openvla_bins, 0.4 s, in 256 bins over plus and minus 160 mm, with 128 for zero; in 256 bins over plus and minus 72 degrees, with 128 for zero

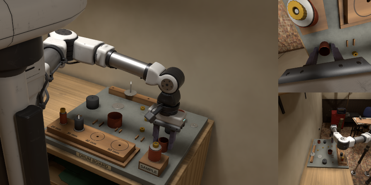R 78 162 1010, -7 89 46, -88 -27 39, 43. Base. Camera 1455, 7 -89 -46

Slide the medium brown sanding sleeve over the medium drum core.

128 128 128 128 128 128 92 128 128 128
